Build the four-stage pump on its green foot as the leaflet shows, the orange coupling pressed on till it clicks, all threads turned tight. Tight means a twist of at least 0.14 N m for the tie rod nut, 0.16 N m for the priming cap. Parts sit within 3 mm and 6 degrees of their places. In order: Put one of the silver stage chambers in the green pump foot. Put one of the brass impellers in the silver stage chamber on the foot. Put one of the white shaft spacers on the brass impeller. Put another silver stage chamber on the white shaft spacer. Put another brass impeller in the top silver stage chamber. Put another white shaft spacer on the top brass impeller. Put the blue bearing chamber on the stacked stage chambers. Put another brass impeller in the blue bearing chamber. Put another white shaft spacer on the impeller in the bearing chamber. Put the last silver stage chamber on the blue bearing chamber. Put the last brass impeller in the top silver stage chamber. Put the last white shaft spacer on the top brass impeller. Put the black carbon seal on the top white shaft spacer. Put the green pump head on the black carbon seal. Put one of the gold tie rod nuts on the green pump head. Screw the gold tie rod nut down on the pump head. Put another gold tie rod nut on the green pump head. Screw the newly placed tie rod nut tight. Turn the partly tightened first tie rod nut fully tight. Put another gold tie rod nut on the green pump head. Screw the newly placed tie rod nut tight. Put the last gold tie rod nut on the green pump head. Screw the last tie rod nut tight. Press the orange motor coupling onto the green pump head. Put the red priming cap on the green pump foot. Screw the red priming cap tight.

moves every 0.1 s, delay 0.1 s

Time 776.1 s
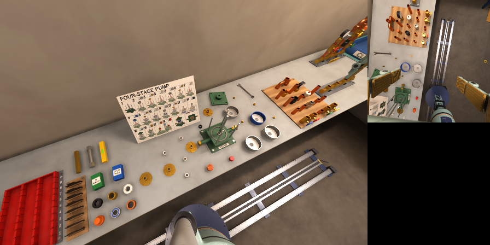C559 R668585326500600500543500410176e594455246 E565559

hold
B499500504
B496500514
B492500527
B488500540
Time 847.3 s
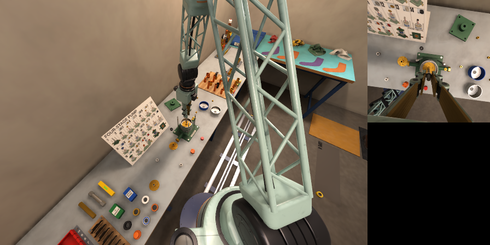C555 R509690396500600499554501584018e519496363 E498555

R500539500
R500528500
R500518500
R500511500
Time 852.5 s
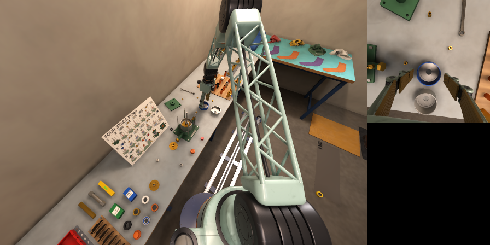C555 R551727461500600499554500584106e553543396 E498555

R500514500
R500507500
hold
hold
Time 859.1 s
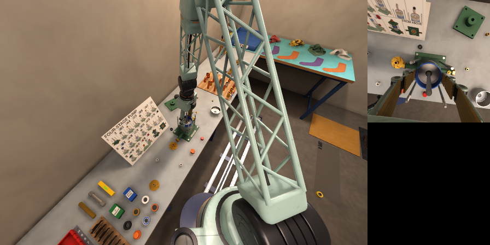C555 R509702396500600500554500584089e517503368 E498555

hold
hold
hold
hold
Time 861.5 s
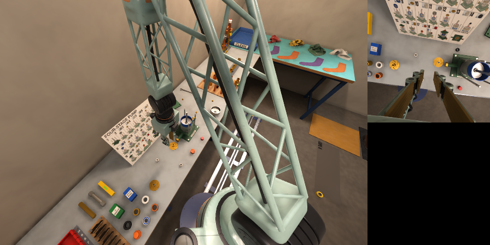C555 R479685334500600501554499584036e484482330 E498555

R477522454
R477523455
R477524456
R478526456
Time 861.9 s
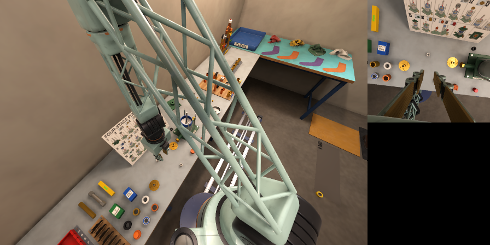C555 R470694317501600502555498584036e462492322 E498555

R478528456
R479530458
R479531459
R481533462
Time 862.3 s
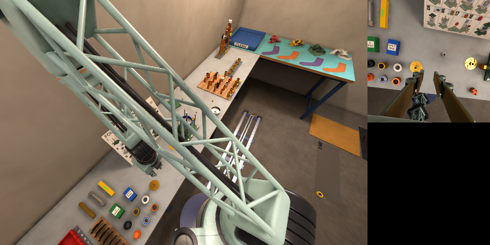C555 R462707298501600502555498584036e440507309 E498555

R483534467
R489530478
R494525488
R498518495
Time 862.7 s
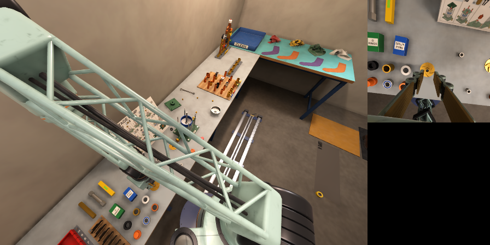C555 R456721288501600501554499584036e425522301 E498555

R499513499
hold
hold
R499500500
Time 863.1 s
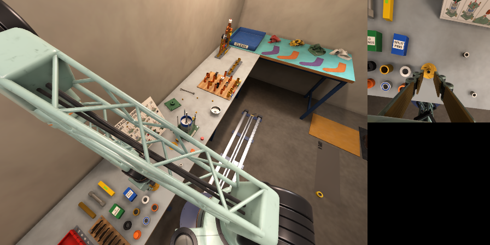C555 R456723288500600500554500584036e424526302 E498555

hold
hold
hold
R500505500
R499511501
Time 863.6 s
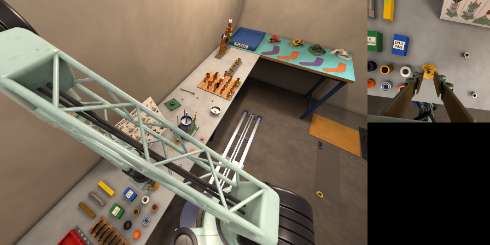C555 R456723288500600500554500584036e423527303 E498555

R498515501
R499517500
R500515500
R500511500
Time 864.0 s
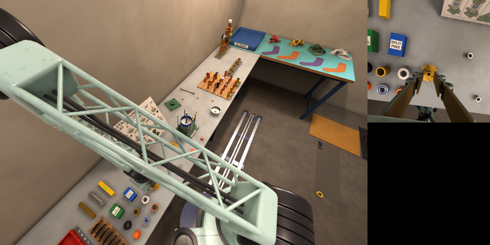C555 R456730288500600500554500584036e420535304 E498555

R499505500
hold
hold
R501500500500500500464
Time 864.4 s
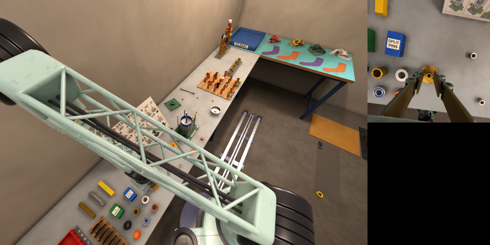C555 R456732288500600500554500584036e419536304 E498555

hold
hold
hold
hold
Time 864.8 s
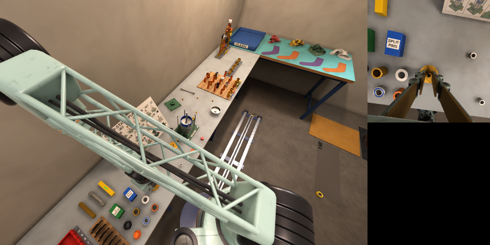C555 R456732288500600500554500584019e419536305 E498555

hold
hold
hold
R500493500
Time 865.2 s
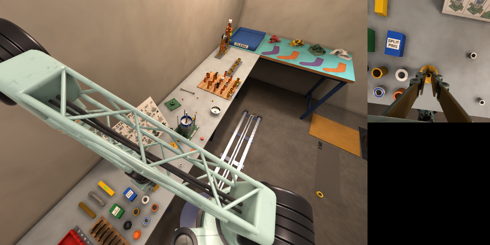C555 R456732288500600500554500584018e420536304 E498555

R500485502
R503474507
R507465514
R513461523
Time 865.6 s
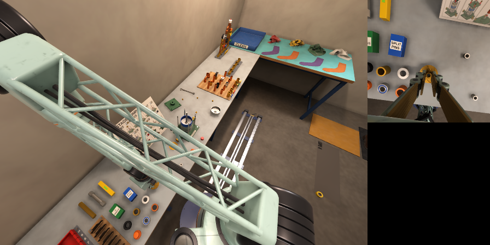C555 R457721291500600500554500584018e427524306 E498555

R516462531
R518465536
R519467538
R520469539
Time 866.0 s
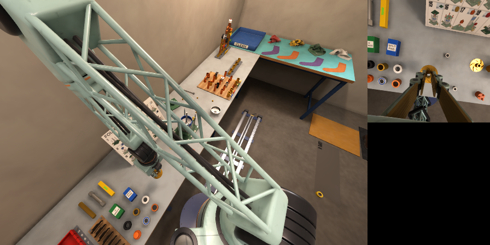C555 R465706306499600499554501584018e448505320 E498555

R520471540
R520472541
R521473542
R521474543
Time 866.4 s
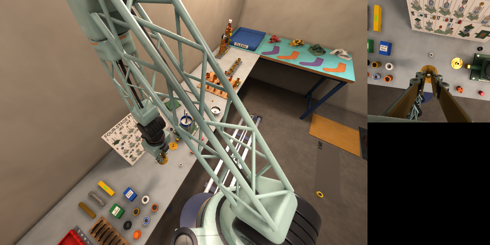C555 R474693324500600499554501584018e471491329 E498555

R520475543
R520476542
R520477542
R520478543
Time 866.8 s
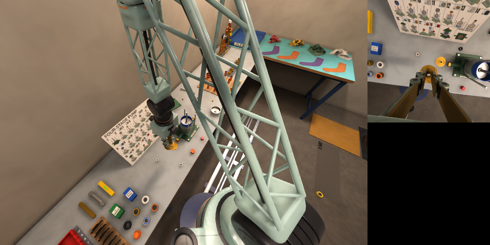C555 R484682343501600499554500584018e491480333 E498555

R521479545
R522479546
R523480546
R523481546
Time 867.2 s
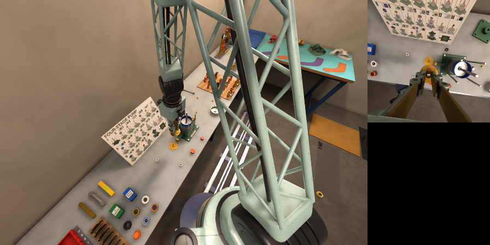C555 R493673362499600498554502584018e508474336 E498555

R524483546
R524485547
R523488548
R522493545
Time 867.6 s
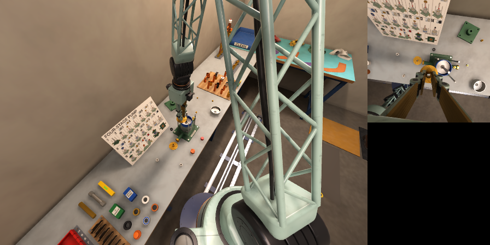C555 R503666382499600498554502584018e520473340 E498555

R520499540
R514507528
R507514516
R502515507
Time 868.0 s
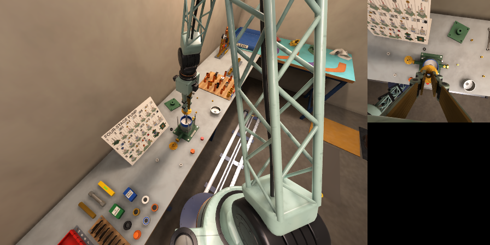C555 R510669395500600499554501584018e525477347 E498555

R500512501
R499507499
hold
hold
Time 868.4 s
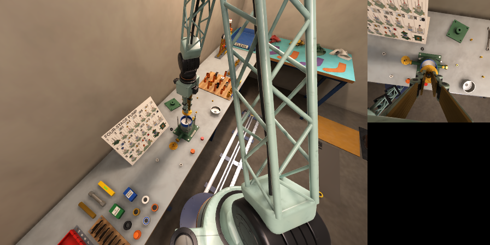C555 R510671395500600500554500584018e524479349 E498555

hold
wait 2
R499502501
R499505502
R499508501
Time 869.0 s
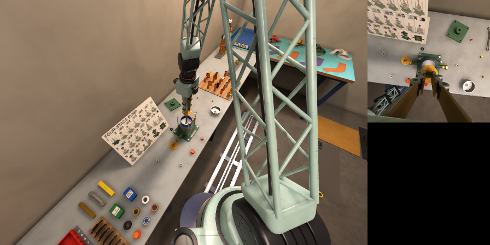C555 R509672396500600500554500584018e523480350 E498555

R499510500
R500517500
R500527500
R500538500
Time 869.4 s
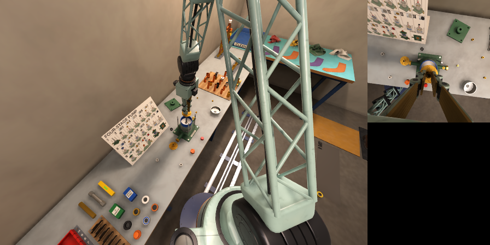C555 R509678396500600500554500584018e522485355 E498555

R500545500
R500545501
R500541500
R500530500
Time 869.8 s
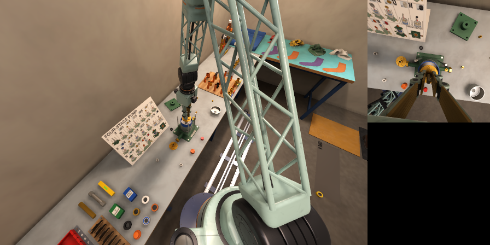C555 R509694396500600500554500584018e518498365 E498555

R500521500
R500516500
R500515500
R500515500
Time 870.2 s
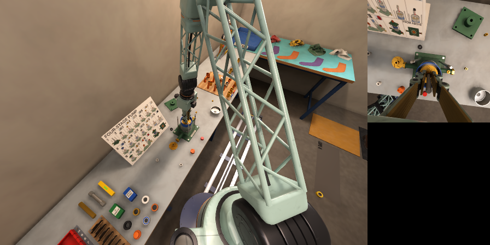C555 R509702396500600500554500584018e517504369 E498555

R500513500
R500513500
R500513500
hold
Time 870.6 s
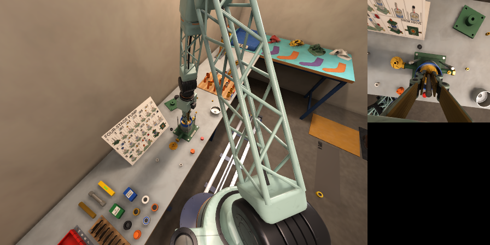C555 R509703396500600500555500584019e517504370 E498555

hold
R500507500
R500503500
R500500500
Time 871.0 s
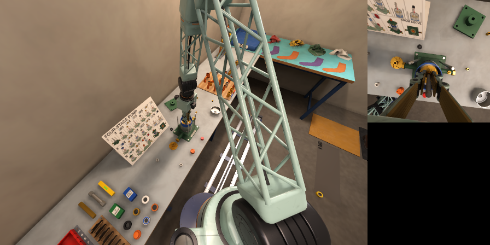C555 R509703396500600500554500584018e517504369 E498555

R500498500
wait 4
R500499500500500500513
R500500500
hold
hold
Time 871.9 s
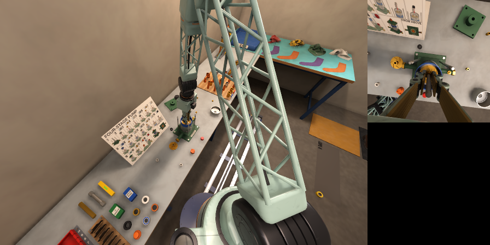C555 R509703396500600500554500584025e517504369 E498555

hold
hold
R500499500
R500494500
R500485500
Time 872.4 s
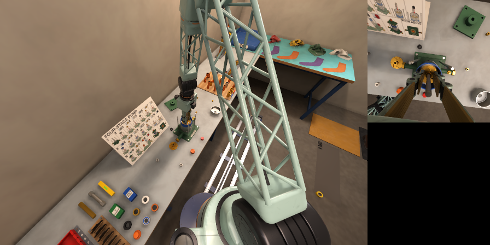C555 R509702396500600500554500584031e517503368 E498555

R500471499
R500458499
R500450500
R500447499499500500505
